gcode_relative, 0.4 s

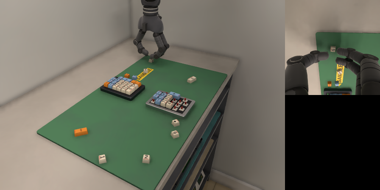R 1003 -237 36, 0 0 -100, -90 -44 0, 19, tips 0 -22 159, 15 20 160, -15 20 160. Base. Camera 194 257 458, 73 -41 -55, -49 -87 -1

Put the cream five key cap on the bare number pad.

G91 G1 X-0.5 Y-0.6 Z-17.0 A0.0 B0.0 C0.0 S17.3
M100 (thumb) 0.0 -1.7 -0.5
M100 (index) 0.0 0.4 0.6
M100 (middle) 0.0 1.0 0.0
